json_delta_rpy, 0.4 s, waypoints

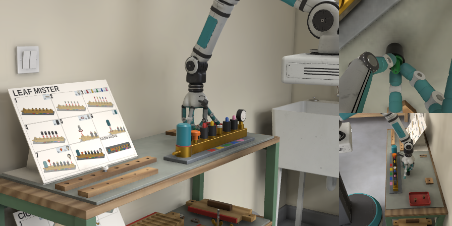R 575 -142 68, 0 0 -100, 98 -19 0, 10, tips 0 -12 148, 111 -36 131, 8 11 147, -8 11 148, -112 -36 130. Camera -163 1670 441, 42 -89 -16, -90 -43 1

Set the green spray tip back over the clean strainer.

{"arm": {"position": {"x": -1.3, "y": 0.7, "z": 10.8}, "grip": 0.00, "thumb": {"thumb_x": 0.0, "thumb_y": 8.9, "thumb_z": -6.1}, "index": {"index_x": -6.6, "index_y": 2.3, "index_z": 5.6}, "middle": {"middle_x": -4.1, "middle_y": -5.1, "middle_z": -3.8}, "ring": {"ring_x": 5.0, "ring_y": -7.1, "ring_z": -5.1}, "little": {"little_x": 8.0, "little_y": 2.4, "little_z": 6.9}}}
